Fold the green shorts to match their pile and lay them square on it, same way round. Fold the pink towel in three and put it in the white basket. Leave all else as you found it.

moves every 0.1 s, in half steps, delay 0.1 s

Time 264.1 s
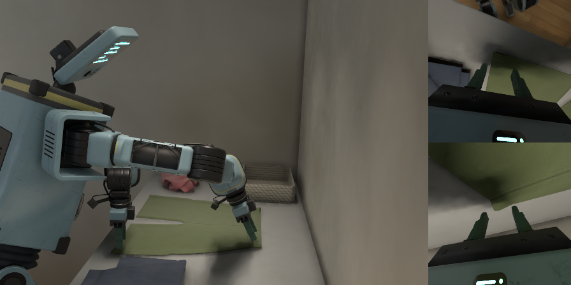C512 R538667658542591503507493599052e497588587 L430668639500600507498493600052e418607711

hold
R498512499 L500512500
R498524499 L500524500
R498528501499500498500 L500528500
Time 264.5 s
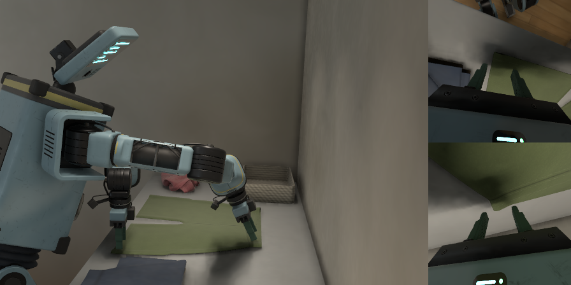C512 R537669658542591503507493599052e497590587 L430670639500600507498493600052e418608710

R498522501 L500522500
R498518499 L500518500
R501514498 L500514500
R501510498 L500512500
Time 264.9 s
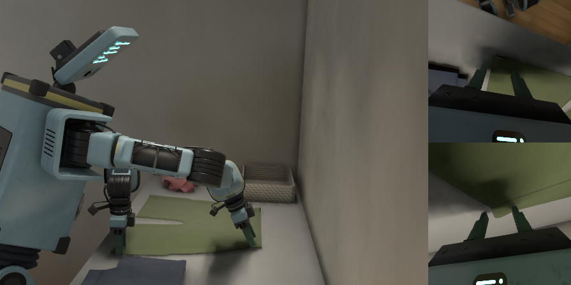C512 R537673658543590503507493600052e497592588 L430674639500600507498493600052e417610710

R500508500 L500508500
L500504500
hold
hold
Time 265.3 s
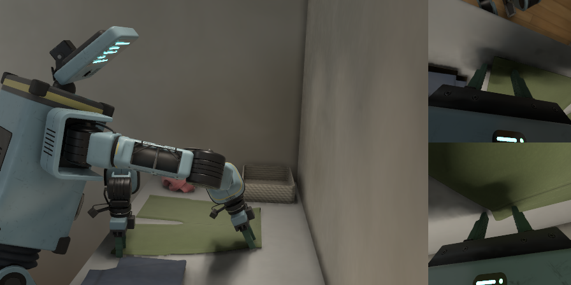C512 R537675658543590503507493600052e497592589 L430675639500600507498493600052e417610710

R500504500501500502500
R500506500501500502494 L500504500500500500494
R502504501 L499504502
R501500502500500500494e500494506 L499504504500500500489
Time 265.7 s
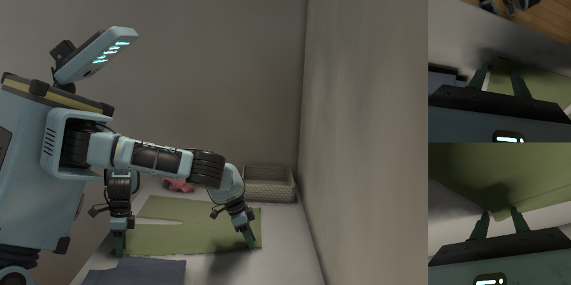C512 R537675658542591503507493599046e496593589 L430675638500600506498494600046e417611710

L500504506
R499500504500500500494 L500504508502500499494
R499504504
R501502504500500500490 L500504508502500501490
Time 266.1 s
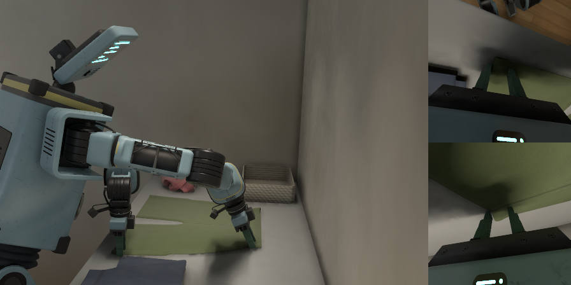C512 R537676659542591504507493599035e496592589 L430676639500600506498494600035e417610711

R501500504500500500490 L500504508502500501490
R501502502500500500497 L500504508502500501496
R501502502 L500504506
R501502502500500500492 L500504506500500500493
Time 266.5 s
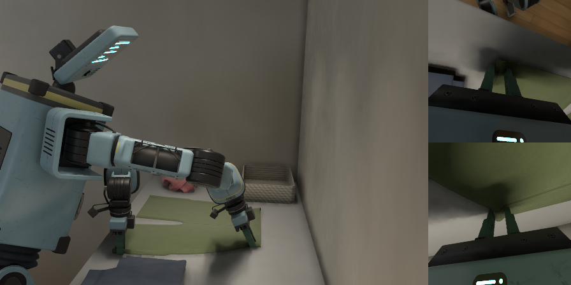C512 R537675660542590504507493599023e496592590 L430676640500600506498494600022e417610712

R501502504
R501502502500502500495 L501504504500500500495
R501502502 L501504504
R502504501498500499496 L501506504502500501494
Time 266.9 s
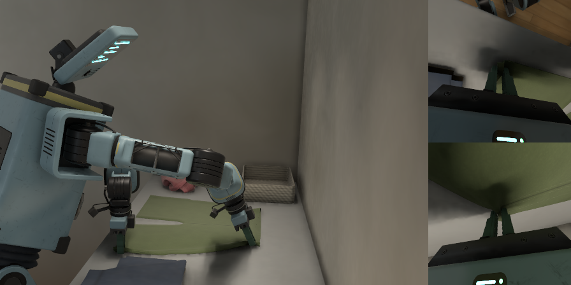C512 R537675660542590504508492599010e496592591 L430676641500600506498494600012e417610712

R501504502 L500506506502500501494
hold
R501504502 L500506506
L500506506
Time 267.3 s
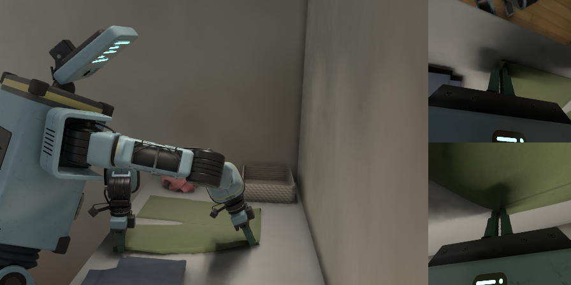C512 R537675661543590503508493599007e496593591 L430676641500600507498493600004e417610713

R501504502
hold
L499506504500500500500
hold
hold
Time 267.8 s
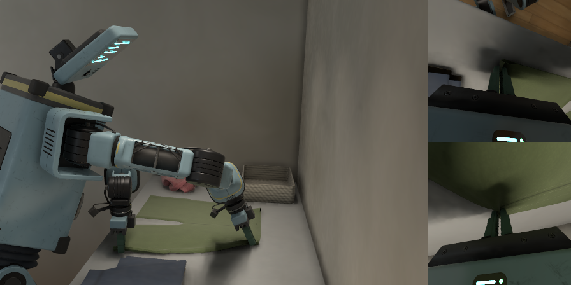C512 R537675661543590503508493599007e496593592 L430676641500600507498493600004e417610713

hold
R501494502 L501490504
R501486504498498501500 L502476507498500501500
R502478507 L502464507496498501500
R500478508498498501500 L502462509
